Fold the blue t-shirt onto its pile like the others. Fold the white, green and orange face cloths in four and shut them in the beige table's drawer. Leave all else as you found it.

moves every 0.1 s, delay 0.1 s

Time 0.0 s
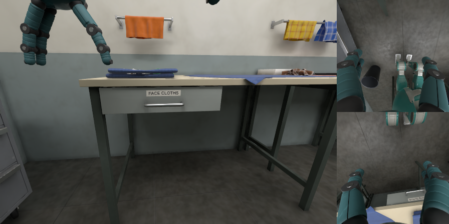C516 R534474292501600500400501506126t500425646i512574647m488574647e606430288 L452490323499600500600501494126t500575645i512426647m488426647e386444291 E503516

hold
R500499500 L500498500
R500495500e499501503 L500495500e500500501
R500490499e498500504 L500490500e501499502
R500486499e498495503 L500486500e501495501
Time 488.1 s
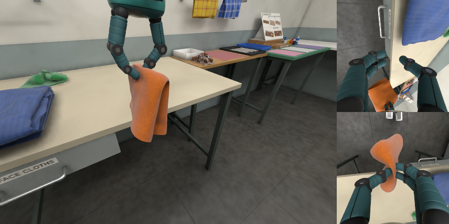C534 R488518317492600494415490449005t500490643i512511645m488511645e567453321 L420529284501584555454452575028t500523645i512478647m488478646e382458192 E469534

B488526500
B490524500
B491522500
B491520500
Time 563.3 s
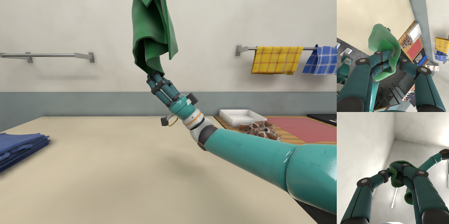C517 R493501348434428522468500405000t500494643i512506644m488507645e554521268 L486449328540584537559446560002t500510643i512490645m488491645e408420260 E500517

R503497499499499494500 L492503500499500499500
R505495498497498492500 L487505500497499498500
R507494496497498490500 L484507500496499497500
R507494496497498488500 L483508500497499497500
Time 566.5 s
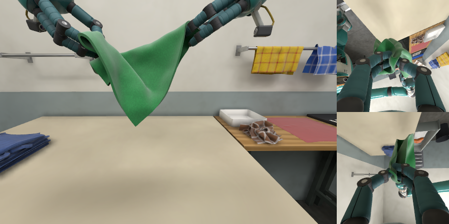C517 R514480329418556512489506401000t500494643i512506644m488507645e611452265 L466488324568573505529467590002t500510643i512491645m488491645e386445258 E500517

R502495494503500488500 L506512498495498496500
R502495494503499488500 L507512498495498495500
R502495494504499488500 L508512498495498495500
R501496494503500488500 L509512498495498496500i500518492
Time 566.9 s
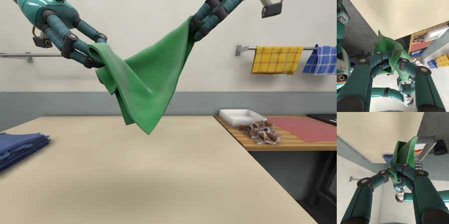C517 R516478326429569515491512401000t500494643i512506644m488507645e609444264 L468493323573569502524472593002t500510643i512491644m488491645e386448259 E500517

R501495494503500488500 L510511498495498496500
R501495494503499488500 L510512498495498495500
R501496494503499488500 L511512498495498495500
R500496494504500488500 L512512498495498496500
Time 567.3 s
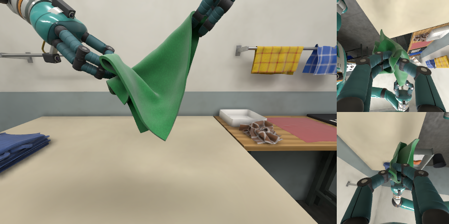C517 R517477323443580518495518402000t500494643i512506644m488506645e606437263 L473498322577563499520478595002t500510643i512491644m488491645e386452261 E500517

R500497494504500488500 L512511498495498496500
R500497495502500490500e489484498 L510509498496498496500
R500498496501500492500 L508507499497498497500
R499498497502500494500 L506505499497499498500
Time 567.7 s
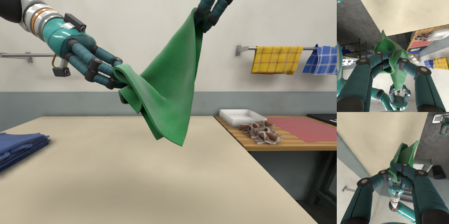C517 R517475321457587522498523403000t500494643i512506644m488506645e601430263 L478503321581559497516483597002t500510643i512491644m488491645e387456263 E500517

R499499498501499496500 L505505499498499499500
R500499499500500498500 L503502500499499499500
hold
hold
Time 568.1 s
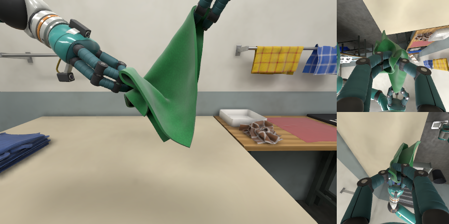C517 R517475320461589523500524403000t500494643i512506644m488506645e599427263 L480504320582557497515485598002t500510643i512491644m488491645e388458264 E500517

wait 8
Lt500482491i500514494m500514494
Lt500485493i500511495m500511495
L500500500500500500500t500487494i500510496m500510496
Lt500494498i500504499m500504498
Lt500505501i500494501m500495500
Lt500509502i500492502m500492501
Lt500509502i500492501m500492501
Lt500507502i500493501m500494501
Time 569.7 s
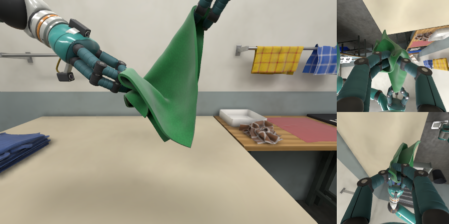C517 R517475320461589523499524403000t500494643i512506644m488506645e599427263 L480504321582557497515485598011t500514644i512486646m488486646e388458264 E500517

Lt500505500i500494500m500495500
Li500497500m500497500
Lt500501500
hold
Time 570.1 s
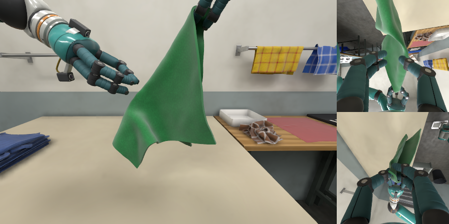C517 R517475320461589523499524403000t500494643i512506644m488506645e599427263 L480504321582557497515485598026t500522645i512479647m488479646e388458264 E500517

Lt500502500i500497500m500497500
hold
Li500498500
hold
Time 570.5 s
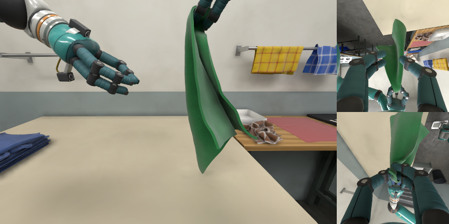C517 R517475320461589523499524403000t500494643i512506644m488506645e599427263 L480504321582557497515485598029t500523645i512477647m488477647e388458264 E500517

L499500500t500503500i500497500m500497500
L498499500t500503500
L494494500t500504500i500497500m500497500
L489488501i500498500e497491495
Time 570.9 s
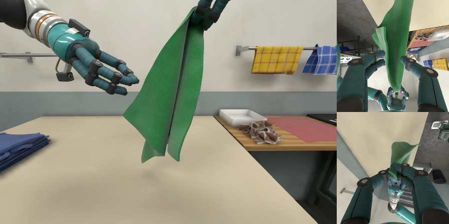C517 R517475320461589523499524403000t500494643i512506644m488506645e599427263 L479504321582557497515485598034t500526645i512475647m488475647e388458264 E500517

L484486501t500502500i500498500m500498500
L480488500
L481493501498501498500t500499500i500500499m500501500
L483500502496502493500t500499500i500501500m500501500
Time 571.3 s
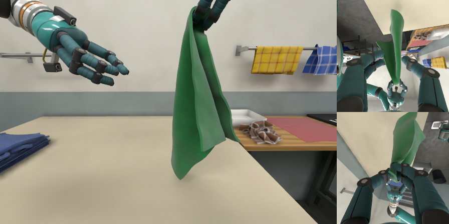C517 R517475320461589523499524403000t500494643i512506644m488506645e599427263 L473499321582557497515485598039t500529645i512472647m488472647e385455260 E500517

L485507503495502490500t500498500i500502500
L485512503494502489500t500494498i500505499m500504499
L485515503493503489500t500498500i500501500m500502500
L485518503494503489500t500493499i500505499m500506499
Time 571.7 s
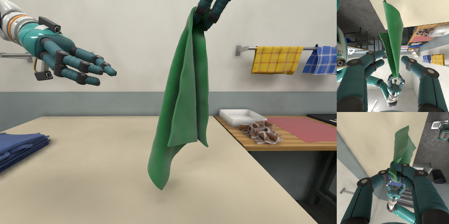C517 R517475320461589523499524403000t500494643i512506644m488506645e599427263 L466501322588546491516490598035t500526645i512474646m488474646e384462260 E500517

L486520503494502490500t500500501i500501500m500501500
L487521503494502491500t500495499i500505499m500505499
L488519502496502492500t500502501i500500501m500499501
L491515502497501494500
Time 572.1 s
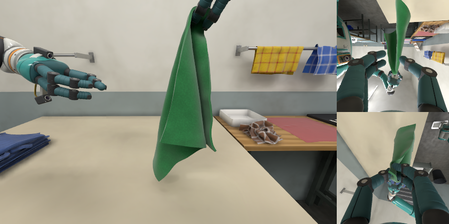C517 R517475320461589523499524403000t500494643i512506644m488506645e599427263 L459509323594531483518497598028t500522645i512477646m488478646e385473263 E500517

L493511502497501496500i500498501
L495509501498501497500
L497506500499500498500
L499502500
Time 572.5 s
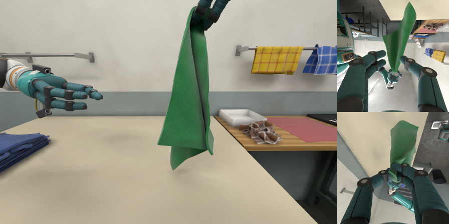C517 R517475320461589523499524403000t500494643i512506644m488506645e599427263 L456514323595523481520500598030t500524646i512477647m488477647e388479264 E500517

hold
hold
hold
hold
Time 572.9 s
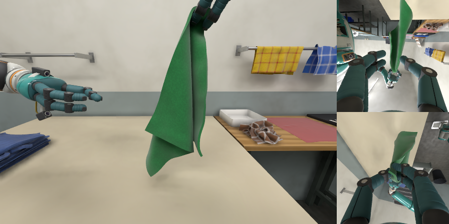C517 R517475320461589523499524403000t500494643i512506644m488506645e599427263 L456514323596522481520500598030t500524646i512477647m488477647e387480264 E500517

hold
hold
hold
hold
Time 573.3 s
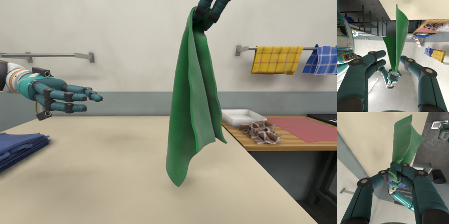C517 R517475320461589523499524403000t500494643i512506644m488506645e599427263 L456514323596522481520500598030t500524646i512477647m488477647e387480264 E500517

hold
hold
hold
hold
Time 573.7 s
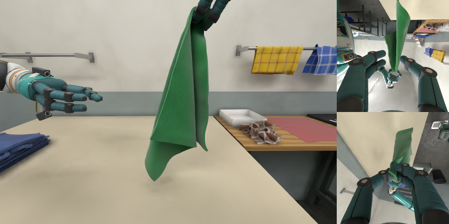C517 R517475320461589523499524403000t500494643i512506644m488506645e599427263 L456514323596522481520500598030t500524646i512477647m488477647e387480264 E500517

hold
hold
hold
hold
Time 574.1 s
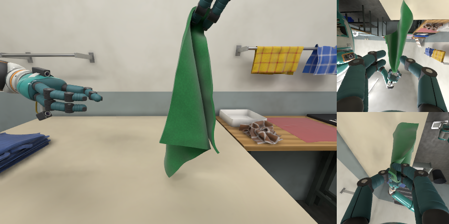C517 R517475320461589523499524403000t500494643i512506644m488506645e599427263 L456514323596522481520500598030t500524646i512477647m488477647e387480264 E500517

hold
hold
hold
hold
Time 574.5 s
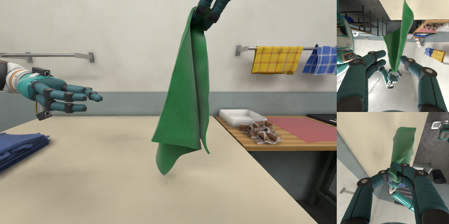C517 R517475320461589523499524403000t500494643i512506644m488506645e599427263 L456514323596522481520500598030t500524646i512477647m488477647e387480264 E500517

hold
hold
hold
hold
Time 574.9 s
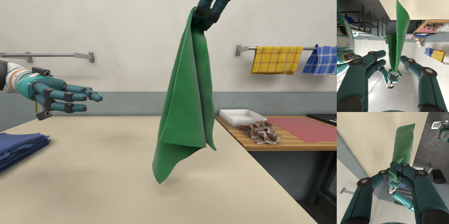C517 R517475320461589523499524403000t500494643i512506644m488506645e599427263 L456514323596522481520500598030t500524646i512477647m488477647e387480264 E500517

hold
hold
hold
hold
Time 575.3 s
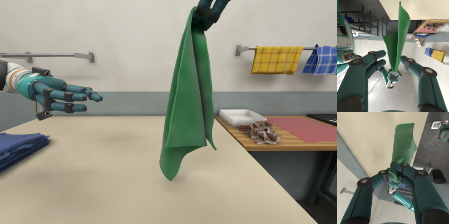C517 R517475320461589523499524403000t500494643i512506644m488506645e599427263 L456514323596522481520500598030t500524646i512477647m488477647e387480264 E500517

hold
hold
hold
hold
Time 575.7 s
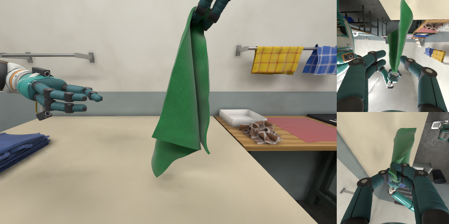C517 R517475320461589523499524403000t500494643i512506644m488506645e599427263 L456514323596522481520500598030t500524646i512477647m488477647e387480264 E500517

hold
hold
hold
hold
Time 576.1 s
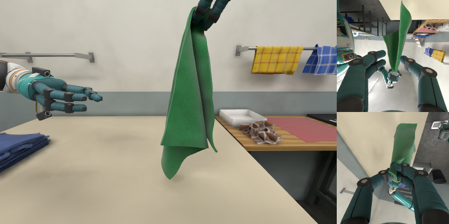C517 R517475320461589523499524403000t500494643i512506644m488506645e599427263 L456514323596522481520500598030t500524646i512477647m488477647e387480264 E500517

hold
hold
hold
hold
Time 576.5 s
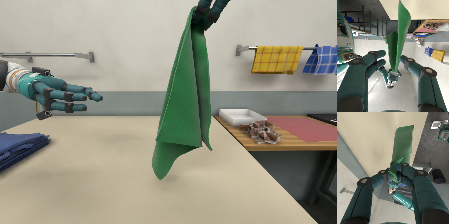C517 R517475320461589523499524403000t500494643i512506644m488506645e599427263 L456514323596522481520500598030t500524646i512477647m488477647e387480264 E500517

hold
hold
hold
hold
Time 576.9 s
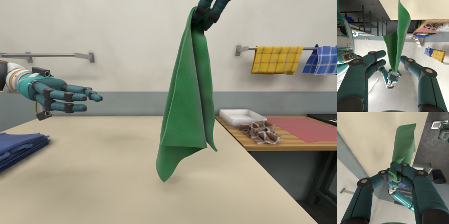C517 R517475320461589523499524403000t500494643i512506644m488506645e599427263 L456514323596522481520500598030t500524646i512477647m488477647e387480264 E500517

hold
hold
hold
hold
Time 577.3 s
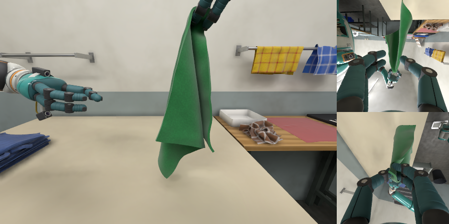C517 R517475320461589523499524403000t500494643i512506644m488506645e599427263 L456514323596522481520500598030t500524646i512477647m488477647e387480264 E500517

hold
hold
hold
hold
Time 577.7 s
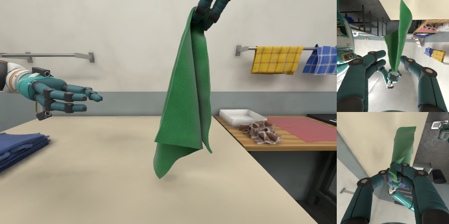C517 R517475320461589523499524403000t500494643i512506644m488506645e599427263 L456514323596522481520500598030t500524646i512477647m488477647e387480264 E500517

hold
hold
hold
hold
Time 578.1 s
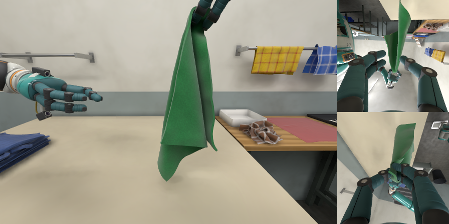C517 R517475320461589523499524403000t500494643i512506644m488506645e599427263 L456514323596522481520500598030t500524646i512477647m488477647e387480264 E500517

hold
hold
hold
hold
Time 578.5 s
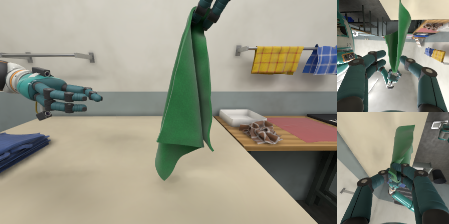C517 R517475320461589523499524403000t500494643i512506644m488506645e599427263 L456514323596522481520500598030t500524646i512477647m488477647e387480264 E500517

hold
hold
hold
hold
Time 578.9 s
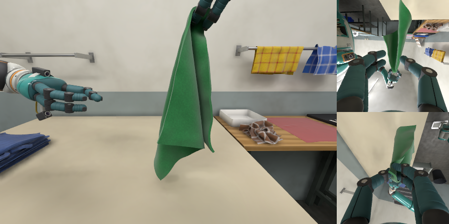C517 R517475320461589523499524403000t500494643i512506644m488506645e599427263 L456514323596522481520500598030t500524646i512477647m488477647e387480264 E500517

hold
hold
hold
hold
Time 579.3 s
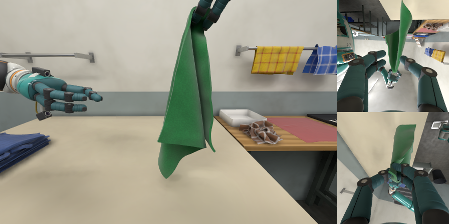C517 R517475320461589523499524403000t500494643i512506644m488506645e599427263 L456514323596522481520500598030t500524646i512477647m488477647e387480264 E500517

hold
hold
hold
hold
